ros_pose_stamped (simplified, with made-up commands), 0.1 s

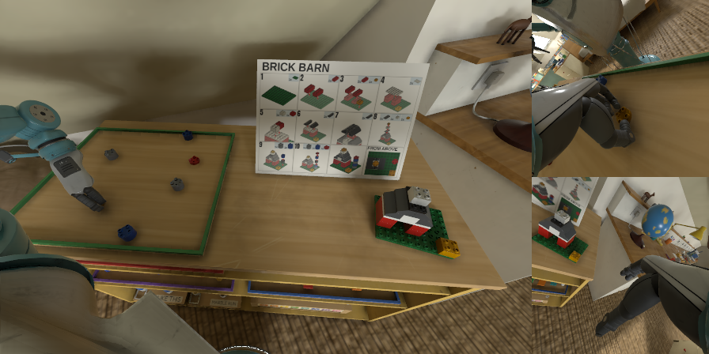R 455 -355 199, 0 0 -100, 100 0 0, 96, tips 15 -12 123, 21 106 124, 4 106 125. L 249 572 9, 0 0 -100, 20 98 0, 16, tips 18 -25 107, 17 -69 108, 6 -43 74. Base. Head 32 49. Camera 230 41 456, 56 35 -76, 53 -85 0
right_pose: {position: {x: 0.4553, y: -0.3546, z: 0.1987}, orientation: {x: 0.707, y: 0.707, z: 0.000, w: 0.000}}
right_gripper: {position: 0.0960}
right_thumb: {thumb_x: 0.0150, thumb_y: -0.0120, thumb_z: 0.1231}
right_index: {index_x: 0.0212, index_y: 0.1056, index_z: 0.1243}
right_middle: {middle_x: 0.0041, middle_y: 0.1063, middle_z: 0.1253}
left_pose: {position: {x: 0.2492, y: 0.5721, z: 0.0090}, orientation: {x: -0.098, y: -0.995, z: 0.001, w: 0.001}}
left_gripper: {position: 0.0157}
left_thumb: {thumb_x: 0.0176, thumb_y: -0.0253, thumb_z: 0.1066}
left_index: {index_x: 0.0173, index_y: -0.0686, index_z: 0.1078}
left_middle: {middle_x: 0.0061, middle_y: -0.0434, middle_z: 0.0744}
base: {forward: 0.0000, left: 0.0000, turn_left: 0.000}
head: {pan: 0.559, tilt: 0.856}

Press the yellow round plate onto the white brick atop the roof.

left_pose: {position: {x: 0.2490, y: 0.5721, z: 0.0090}, orientation: {x: -0.098, y: -0.995, z: 0.001, w: 0.000}}
left_gripper: {position: 0.0096}
left_thumb: {thumb_x: 0.0176, thumb_y: -0.0303, thumb_z: 0.1066}
left_index: {index_x: 0.0173, index_y: -0.0636, index_z: 0.1078}
left_middle: {middle_x: 0.0058, middle_y: -0.0434, middle_z: 0.0744}
